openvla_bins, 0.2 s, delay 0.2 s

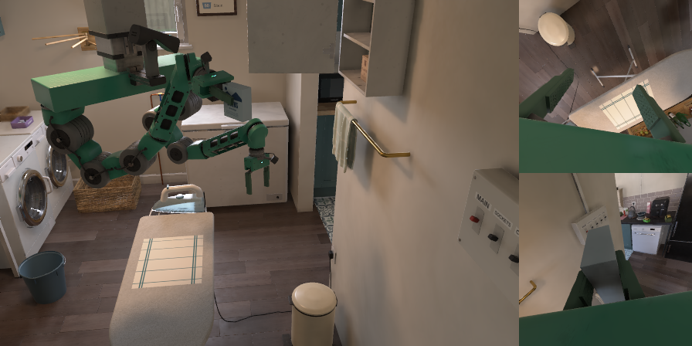R -56 -197 1139, 67 50 -55, -73 32 -60, 33. L -6 60 1760, 4 95 30, -63 26 -74, 104. Base. Camera 2047, -2 -89 -45

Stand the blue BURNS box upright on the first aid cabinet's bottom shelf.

128 128 128 128 128 128 63 128 128 128 128 128 128 255 136 137 154
